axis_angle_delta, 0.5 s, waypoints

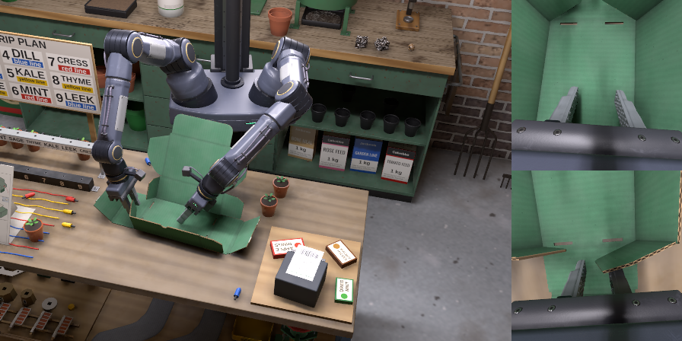R 531 -328 853, 3 24 -97, 93 -36 -6, 30. L 558 -164 842, -9 -54 -84, -92 38 -15, 52. Base. Camera 1892 -65 2160, -76 7 -65, 6 100 4

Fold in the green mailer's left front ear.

right position: 3.0 5.6 -0.3; rotation: -0.91 0.40 -0.01 5.1; gripper: 3.0
left position: -0.2 0.0 -0.6; rotation: 0.05 -1.00 -0.08 0.5; gripper: 5.2
base: 0.1 0.0 0.0
